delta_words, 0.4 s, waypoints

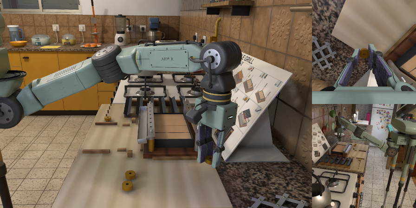R 139 335 549, 0 100 0, -61 0 80, 23. Base. Camera 401, 0 34 94, 100 -1 0

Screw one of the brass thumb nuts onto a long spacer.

R left 6 up 53 away 39 ccw 28 close 10 B500501500
